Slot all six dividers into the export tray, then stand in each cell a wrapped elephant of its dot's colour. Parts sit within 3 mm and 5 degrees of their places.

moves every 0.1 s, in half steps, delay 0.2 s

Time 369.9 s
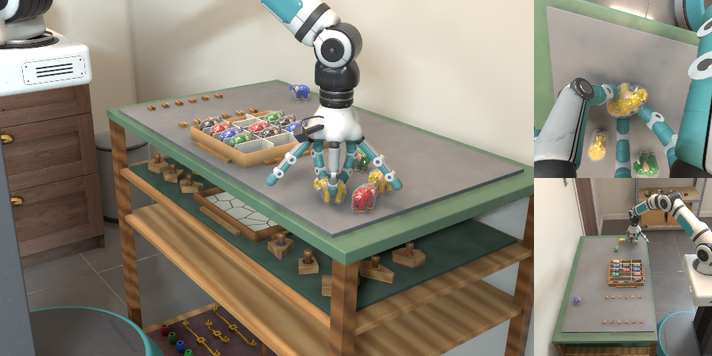C523 R532618536500600500511500599032t500477647i612464630m514520647r486520647l387463629e452501566

Ri495502505l503501503
Ri494502505l504501503
Rr501498499l504501504
Rl504501504
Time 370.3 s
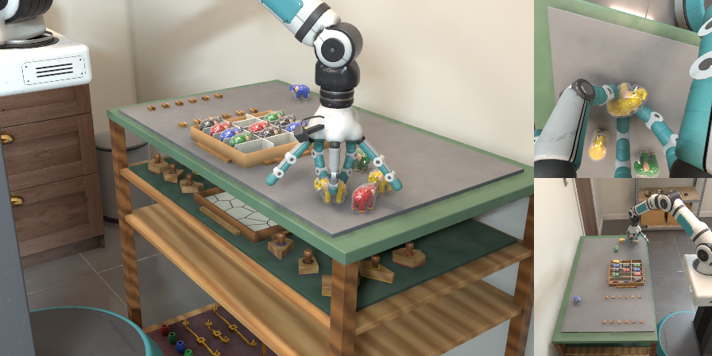C523 R532618535500600500511500599031t500477647i611464631m514519647r486520647l389464630e452501566

R497494503i497501502l504501504
R497490503l502501502
R497480500l500500499
R497466500
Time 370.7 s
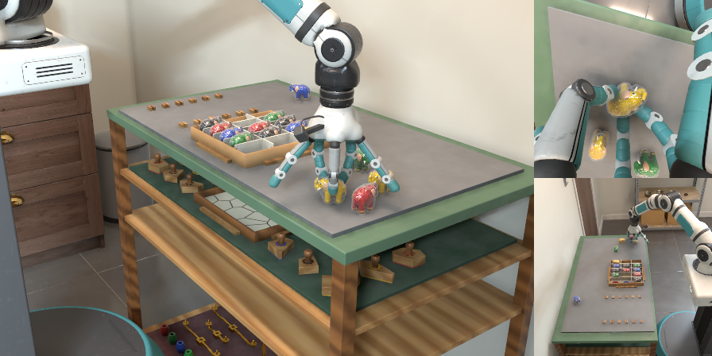C523 R532618536500600500511500599031t500477647i606466635m514519647r486520647l393465634e452501566

R497454500
R498448501
R497454500
R497462500
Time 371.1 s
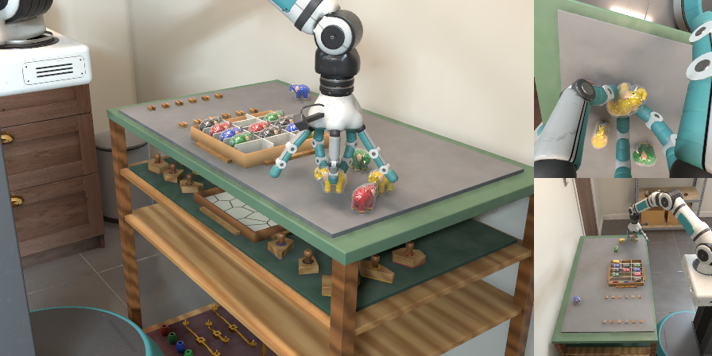C523 R532612536500600500511500599031t500477647i604466636m514519647r486519647l396466637e450497567

R497476500
hold
R498496501
hold
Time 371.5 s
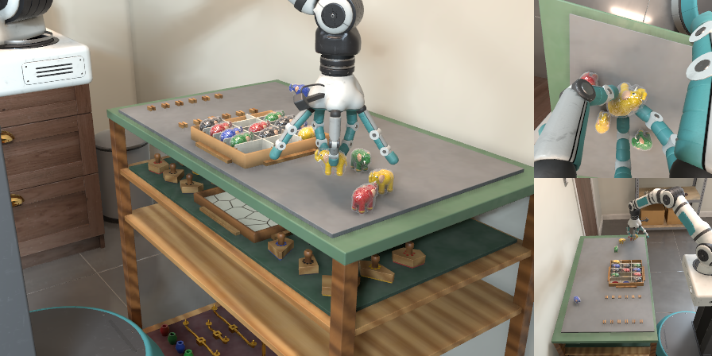C523 R532604536500600500511500599031t500477647i604466636m514519647r486519647l397466638e448493568

hold
hold
R481496533500528500500
R466496567500556500500
R456494592499574498500
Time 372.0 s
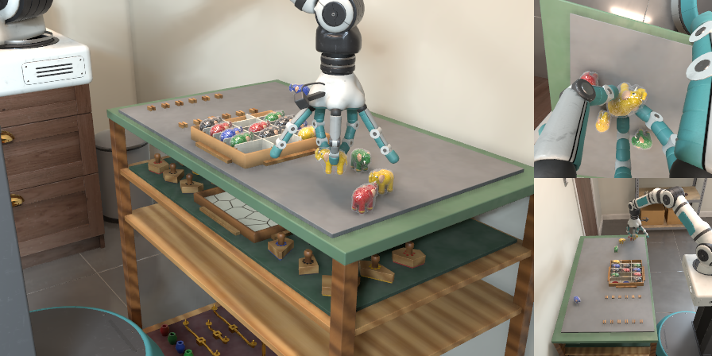C523 R532604536500600500514500599031t500477647i604466636m514519647r486519647l397466638e448493568

R451496602500582500500
R448496604501586502500
R448498602501586502500
R450496600500584500500
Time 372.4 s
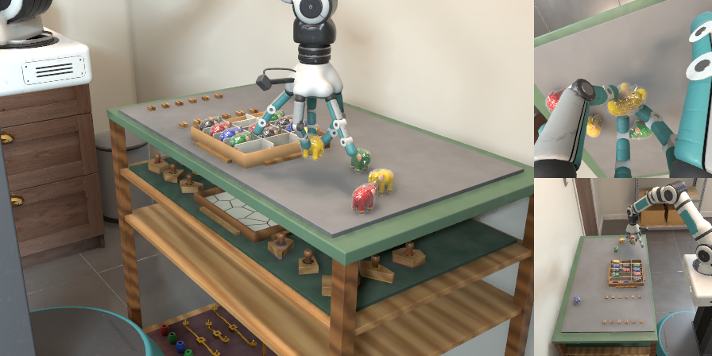C523 R524603554500600500559500581031t500477647i604466636m514519647r486519647l397466638e443482577

R450496600500584500500
R451496599503584500500
R453496598503582500500m499497499r500497499
R454496596501580502500
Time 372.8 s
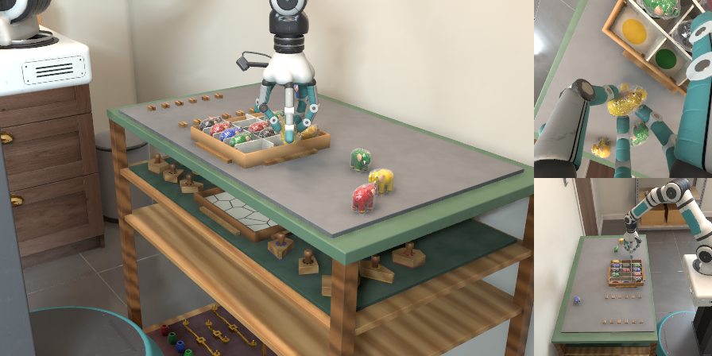C523 R512603579500600499598500521031t500477647i604466636m514519647r486519647l397466638e436473587

R453496595501580502500
R453498595500580500500
R453498595502580499500
R454496593503578500500
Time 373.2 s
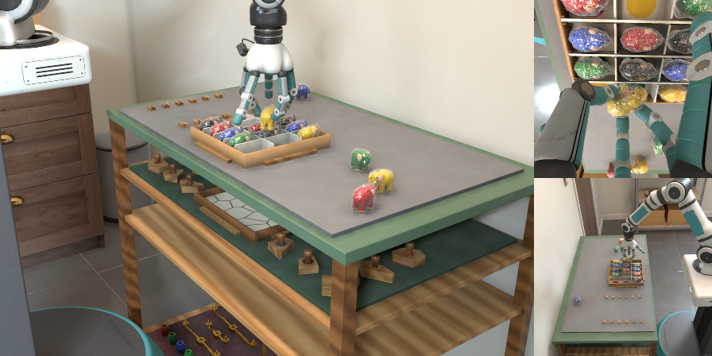C523 R503603598500600500595500468031t500477647i604466636m514519647r486519647l397466638e431468596

R458506585501574502500
R463526576501566502500
R472544553503546500500
R486554523502522499500
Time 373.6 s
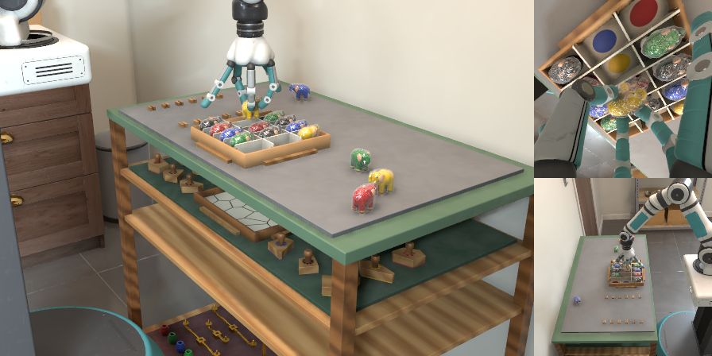C523 R493603618500600499561500421031t500477647i604466636m514519647r485519647l397466638e426465605

R497544503
R500520497m500497499r502498499
hold
hold
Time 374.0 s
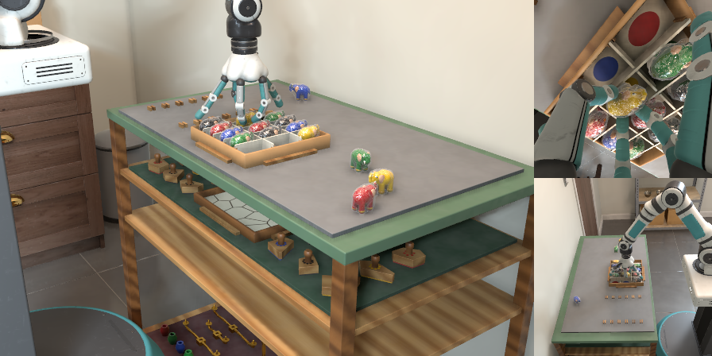C523 R490614625500600500543500410031t500477647i604466636m514519647r485519647l397466638e430469610

hold
Rt500502499m499499499r500499499l498499498
Rt500501500m499500500r499500500l499500500
Rt500499500m500501500
Rt500499500m501501500r499501500
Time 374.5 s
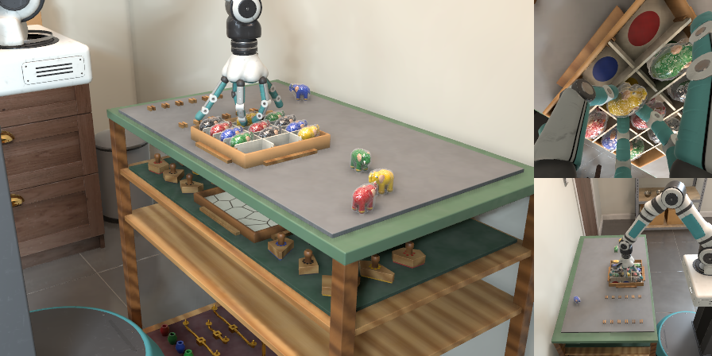C523 R490614625500600500543500410031t500477647i604466636m515519647r486519647l397467638e431470610

Rt500499500
Rt500498500i501500499m501501500r499502500
Ri504499497r500501500l495498496
Ri506498495l493498494
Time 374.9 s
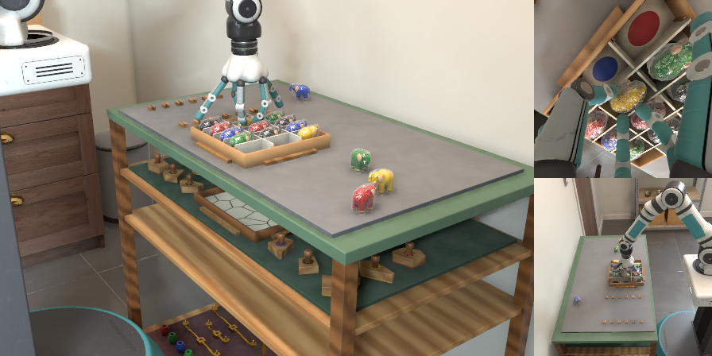C523 R490614625500600500543500410033t500476647i604466636m515520647r485520647l397467637e431469610

R499498498i506498495l493498494
Rt500501499i505498496m499500499l496499496
R499490498r500499500
R499476498
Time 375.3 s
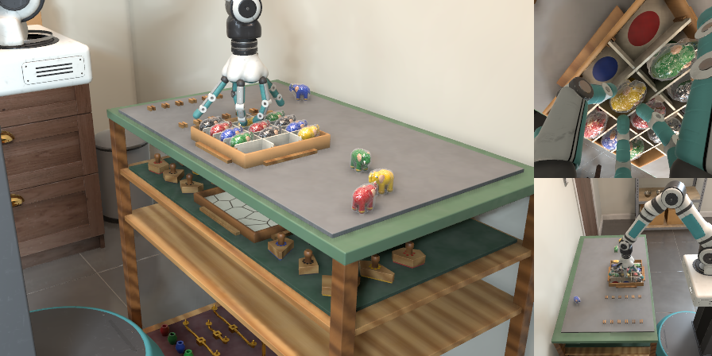C523 R490614625500600500543500410036t500474647i608465633m516521647r485521647l392465634e431469610

R499474498l498499498
Rl495498495
hold
hold
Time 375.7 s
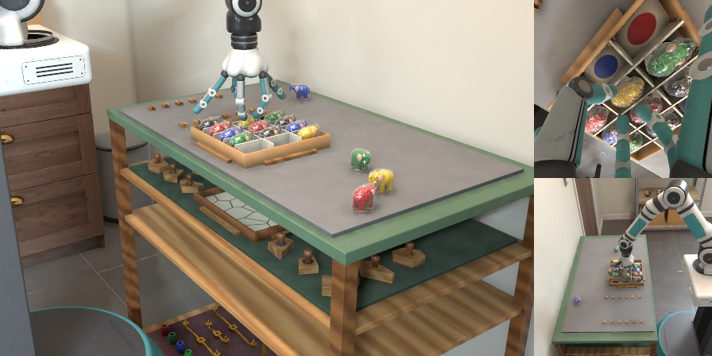C523 R490610625501600500543500410034t500475646i612463630m515520646r485521647l392465634e428468609

Rl498499498
R502496496t500498500m501502500r499502500l498499498
R517486477t500496500m502503500r498503500
R535478456500498500500l496499496
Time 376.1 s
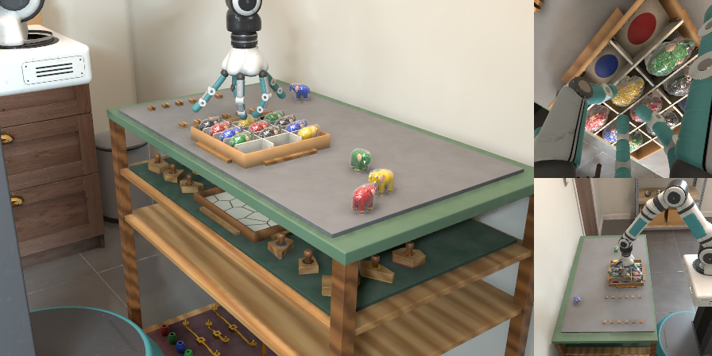C523 R490610625500600500543500410034t500475646i612463630m515521646r485520647l391465633e428468609

R555484433i501500499
R571494417500496500500
R578498410499496498500l498499498
R578498410499496498500
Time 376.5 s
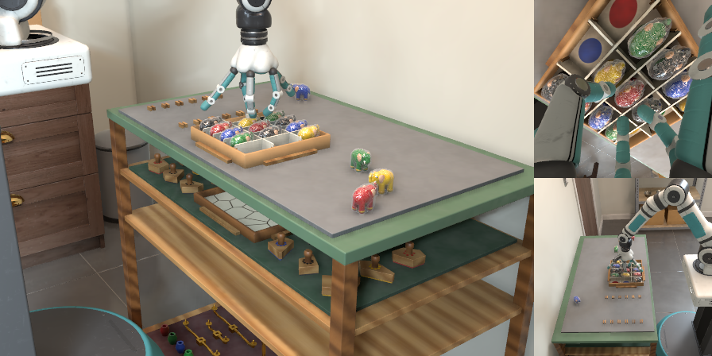C523 R497607617500600500544500410041t500471646i612463630m516523646r483523647l391464633e430468605

R575498410
R574498411500498497500l496499496
R574498411499496496500
R575500410
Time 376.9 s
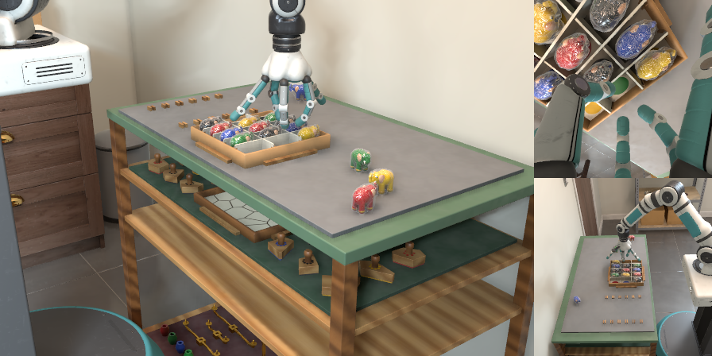C523 R515607597500600500547500412041t500471646i613463629m517523646r483523647l391464633e439476596

R577500411499496498500
R575498413499496498500
R575498413
R574498414497498497500
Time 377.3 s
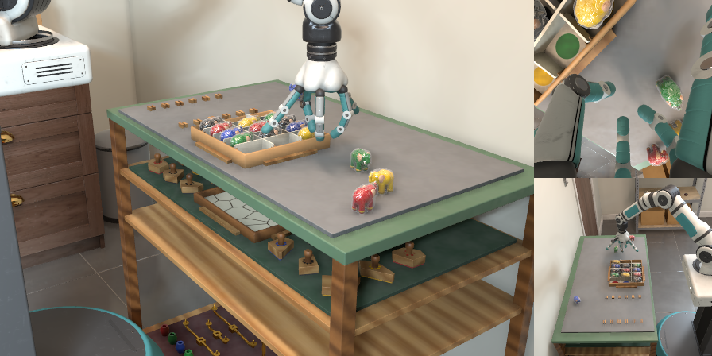C523 R532607577501600500549499413041t500471646i613463629m517523646r483523647l391464633e448486587

R568498419499496496500
R563496426
R554504437499498498500
R541518453499498498500
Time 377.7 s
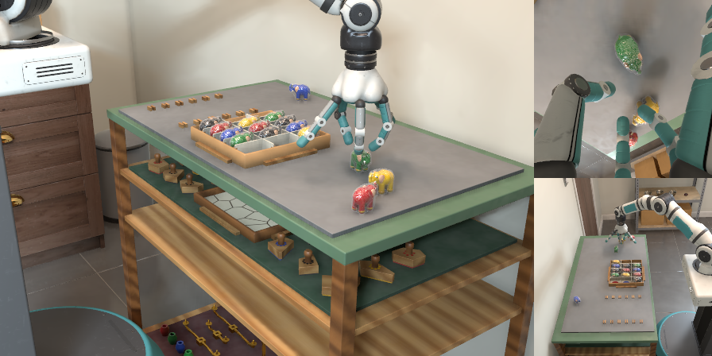C523 R548608558502600500551499414041t500471646i613463629m517523646r483523647l391465633e456503578

R526520469
R511508488
hold
hold
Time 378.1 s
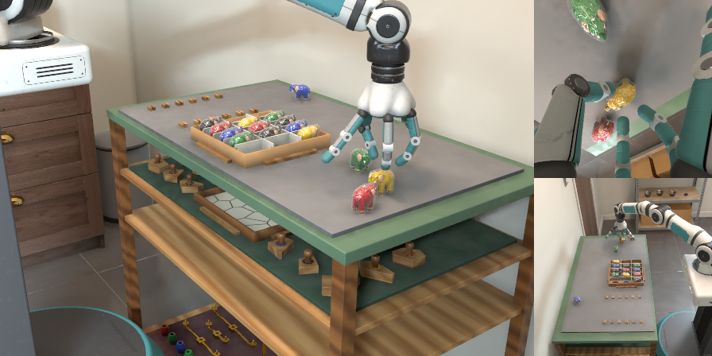C523 R558611547502600500552499415041t500471646i613463629m517523646r483523647l391465633e461522573

hold
hold
R495516497499502498500
R490532495499504498500
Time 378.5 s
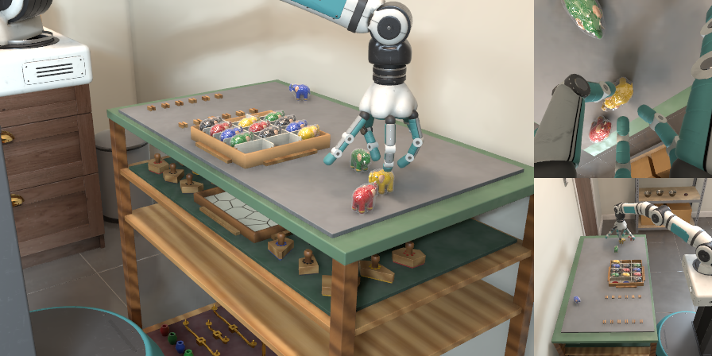C523 R558611547503600500552498415041t500471646i613463629m517523646r483523647l391465633e461523573

R492532497
R497520500
R498508501
hold
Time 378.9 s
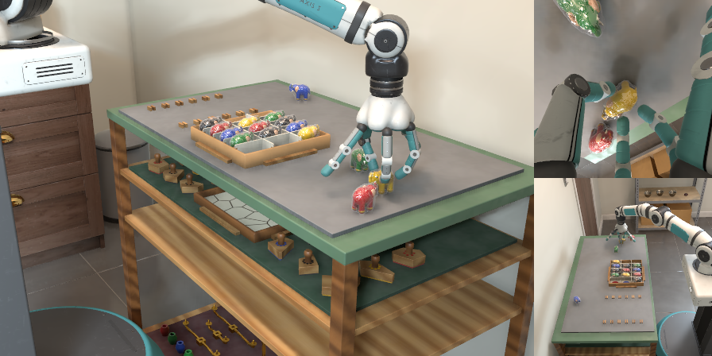C523 R557617546503600499551497414041t500471646i613463629m517523646r483523647l391465633e461524573

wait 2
R497498500
hold
Rt500503500m499498500r502497500
Rt500506500m497495500r504494500
Rt500509500m495492500r504494500
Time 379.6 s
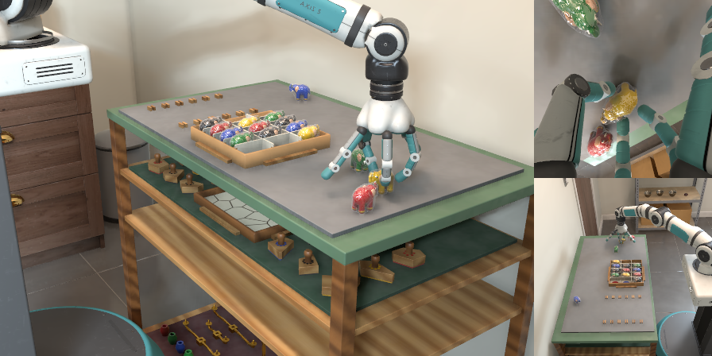C523 R558618546503600499551497414041t500471646i613463629m517523646r483523647l391465633e461525572

Rt500504500m497496500r503495500
Rt500499500m497496500r501499499
Rt500503498i498500502m499498499r503496498l497499497
Ri495501504r502497498l499500499
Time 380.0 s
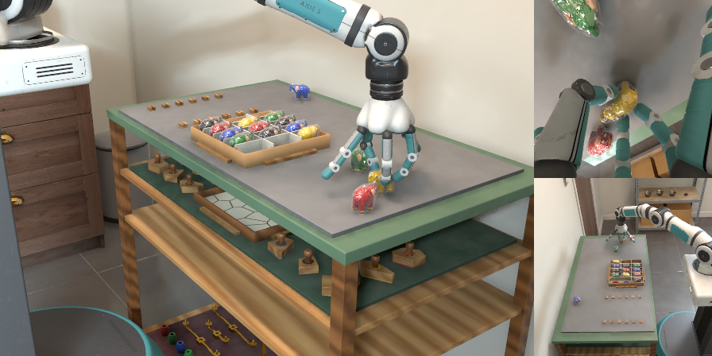C523 R558618546504600499551497414031t500476647i613463629m514519647r486519648l391465633e461525572

Rt500505498i494502505l500501500
hold
Rt500504499i496502504l500500499
R496494501
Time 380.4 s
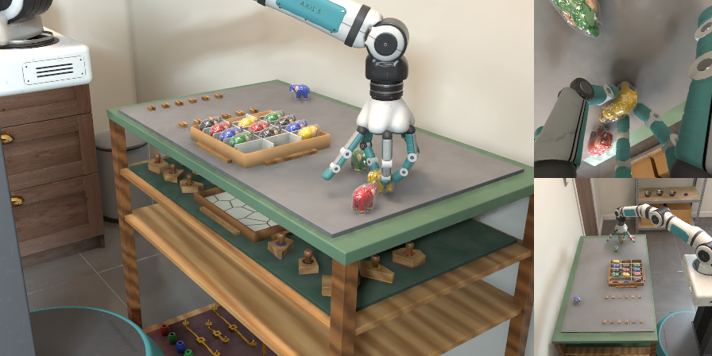C523 R558618546503600499551497414030t500476647i608465633m513518647r487519647l393466635e461525572

R496490501
R497480500i501500499m499498499r501497499
R497466500
R497454500
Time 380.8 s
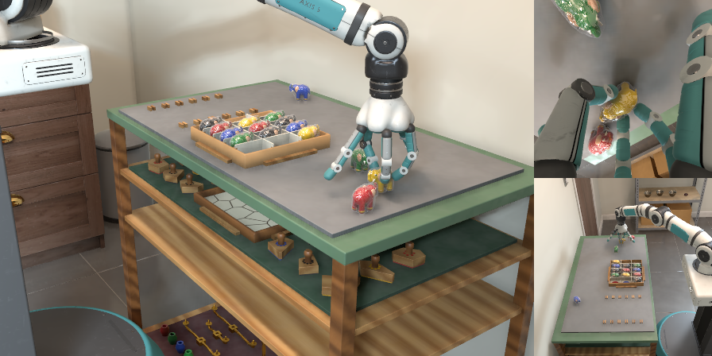C523 R557617546503600499551497414030t500476647i606466636m513518647r487519647l396467637e461524573

R497448500
R497452500
R498462501
R498474501
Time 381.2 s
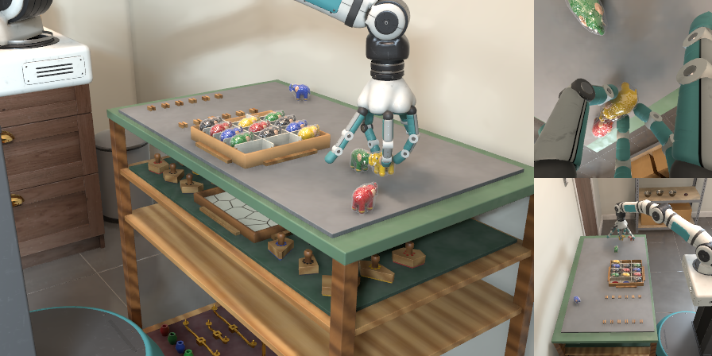C523 R557608546504600499551497414030t500476647i604467637m513518647r487519647l396467637e460519573

hold
R496496501
hold
hold
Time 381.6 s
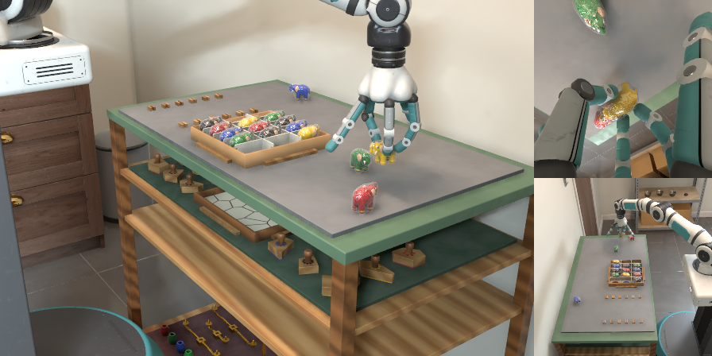C523 R558604546504600499551497414030t500476647i604467637m513518647r487519647l396467637e459516573

Rt500504498m500497499r500496499l496498497
hold
hold
R496496501
hold
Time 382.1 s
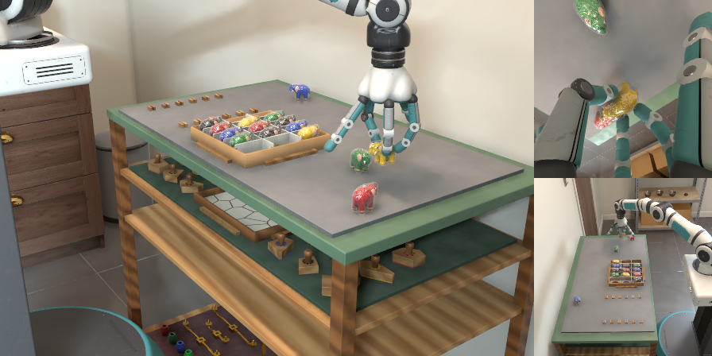C523 R557604546504600499551497414030t500476647i604467637m513518647r486518647l395466636e459516573

hold
hold
R481496512500474500500
R460496524498444501500
R447494533498424501500
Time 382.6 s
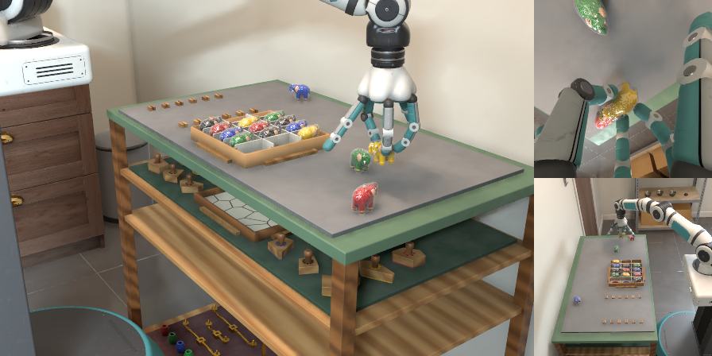C523 R557604546504600499551497414030t500476647i604467637m514518647r486518647l394465635e459516573

R439496537498414501500
R436496540498408501500
R436496540497406503500
R435496538497406503500
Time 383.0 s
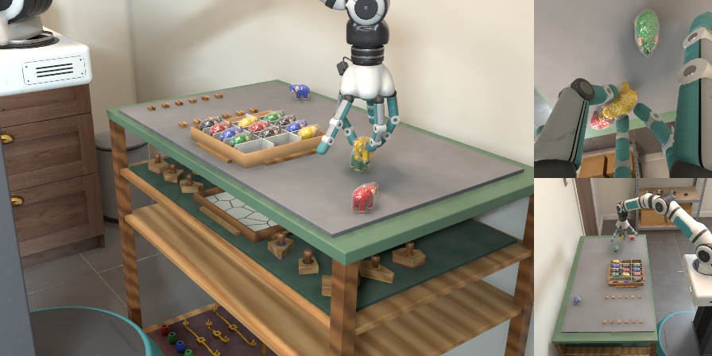C523 R549603552503600500583497444030t500476647i604467637m514518647r486518647l394465635e454500576

R435496538498406501500
R436496540498406501500
R436496540498406501500
R438496538498408501500
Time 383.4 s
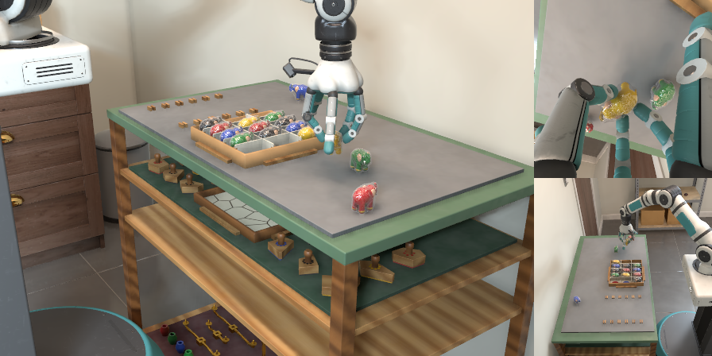C523 R535603560503600499599498512030t500476647i604467637m514518647r486518647l394465635e447486580

R438496538498408501500
R436496540498406504500
R436498540498406504500
R437498537498406501500r501498499
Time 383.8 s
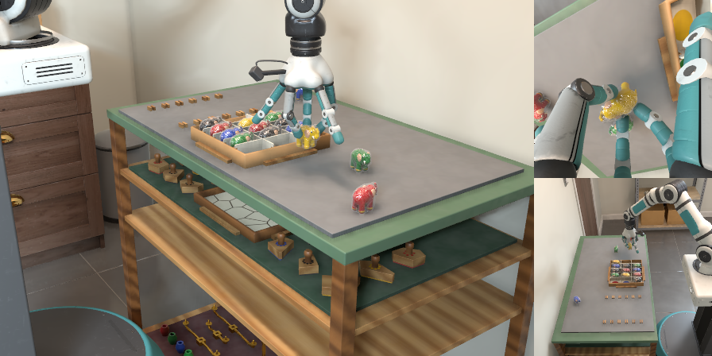C523 R520603570502600500561499580030t500476647i604467637m514518647r486518647l394465635e440477584

R435496538500406500500
R436496540501406502500
R439500537500410503500
R447518533498422501500
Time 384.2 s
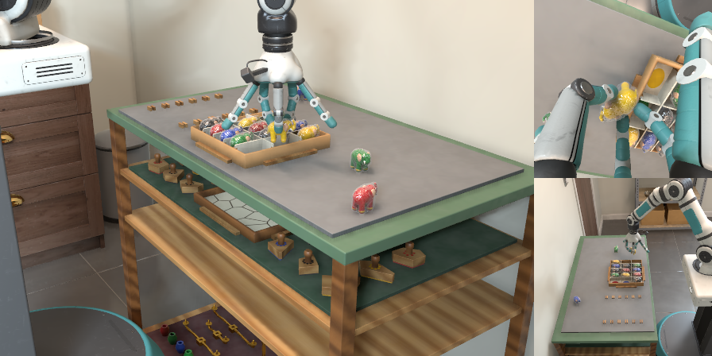C523 R508603578501600500502500600030t500476647i604467637m514518647r486519647l394465635e432469588

R459536526500438500500
R475550514501464502500
R491550502
R499532498
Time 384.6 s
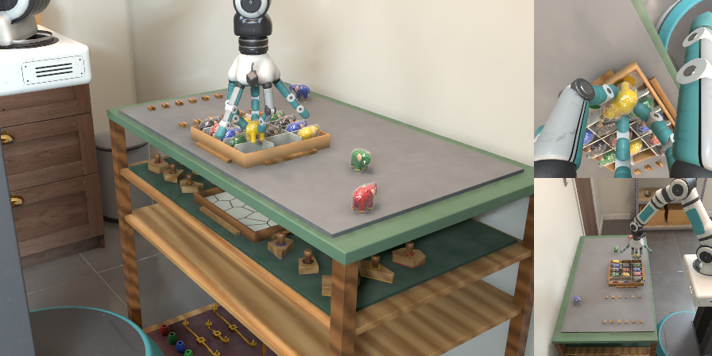C523 R495607586500600500438501579030t500476647i604467637m514518647r486519647l394465635e429467591

hold
hold
hold
hold
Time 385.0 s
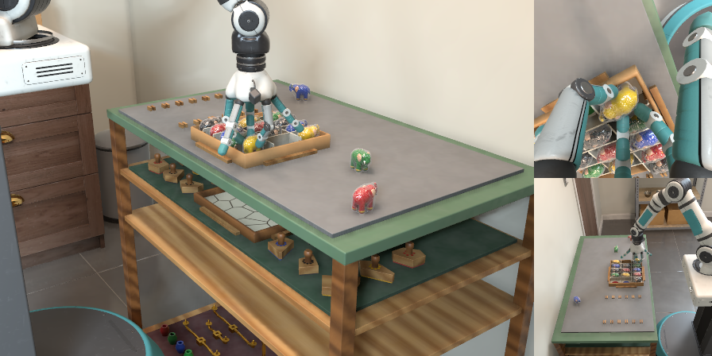C523 R494614587500600500434500575030t500476647i604467637m514518647r486519647l394465635e433470591

hold
hold
R499498498
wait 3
Rt500502499i502499499m500499499r500499499
Rt500499500i501500500m500499500r500499500l499500500
Rm500501500r500501500
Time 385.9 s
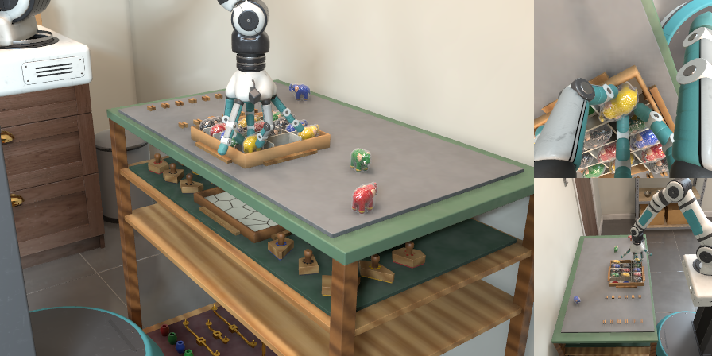C523 R494614586500600500435500576030t500476647i604467637m514518647r486519647l394465635e433470591

Rm501501500r499501500
Rt500499500r499501500l500500501
Rt500499500i503499498m501502500r499502500l499499499
Rl499499499
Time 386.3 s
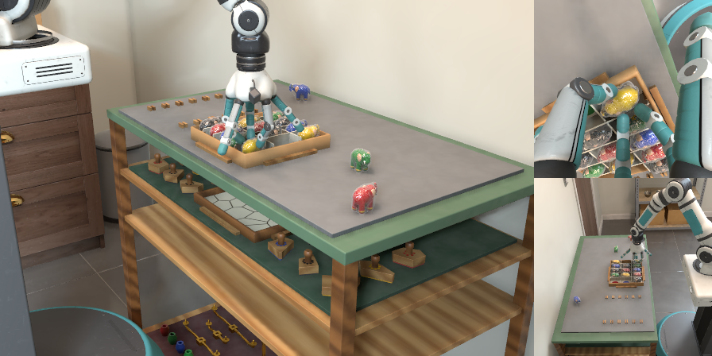C523 R494614586500600500435500576032t500475647i604467637m514519647r486520647l394465635e433470591

Ri505498496l497499498
R499490498i505498495
R499478498i505498495l495499496
R497476500l495499496
